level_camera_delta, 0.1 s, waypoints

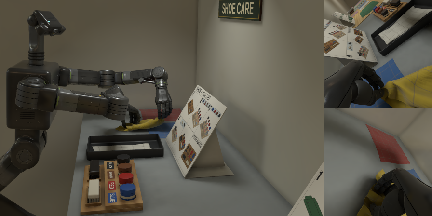R -174 586 1872, 2 100 2, 59 -3 80, 32, tips 14 24 124, 21 72 126, 4 71 125, -13 70 122, -28 72 110. L -7 523 1829, 0 100 -2, -14 2 99, 1, tips 15 -40 124, 21 -55 125, 4 -57 126, -12 -51 122, -28 -53 109. Base. Camera 602, 0 25 97, 100 0 0

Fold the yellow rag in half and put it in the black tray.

R499503500500499500477t503520494i499489497m500494498r500496500l500497500 L500500500500500500499t500499499i500502500m500500500r500499500l500499500 B500500500
